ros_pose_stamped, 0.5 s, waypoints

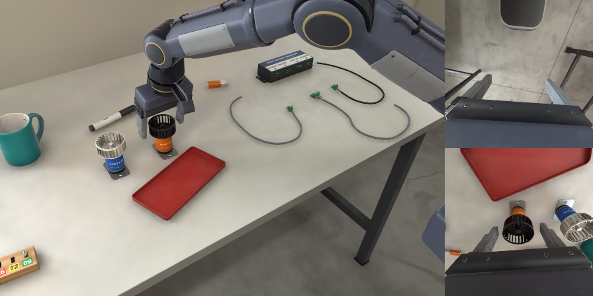R 325 -758 875, -2 -26 -96, 100 -8 0, 85. L 446 -3 1117, 0 0 -100, 0 100 0, 110. Camera 690 -163 1389, -52 -56 -65, -74 67 1
right_pose: {position: {x: 0.3253, y: -0.7580, z: 0.8745}, orientation: {x: 0.728, y: 0.673, z: -0.097, w: 0.092}}
right_gripper: {position: 0.0848}
left_pose: {position: {x: 0.4455, y: -0.0035, z: 1.1171}, orientation: {x: 0.000, y: -1.000, z: -0.001, w: 0.001}}
left_gripper: {position: 0.1100}

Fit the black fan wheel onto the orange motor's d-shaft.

right_pose: {position: {x: 0.3184, y: -0.7455, z: 0.9484}, orientation: {x: 0.728, y: 0.673, z: -0.098, w: 0.091}}
left_pose: {position: {x: 0.4456, y: -0.0037, z: 1.1170}, orientation: {x: 0.000, y: -1.000, z: 0.000, w: 0.000}}
